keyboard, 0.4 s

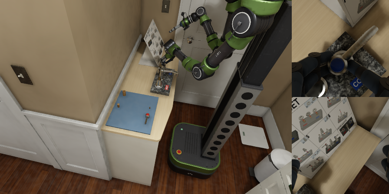R 299 671 1466, -34 77 55, 85 0 52, 126, tips 0 -75 146, 12 74 147, -12 74 147. L 196 863 1252, -30 90 30, 88 15 44, 20, tips 0 17 144, 12 -20 147, -12 -19 147. Base. Camera 988, 3 71 70, 100 -5 0

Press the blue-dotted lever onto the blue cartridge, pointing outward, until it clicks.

L> f2 x14 thumb 0 9 4 index 0 -7 3 middle 0 -8 3
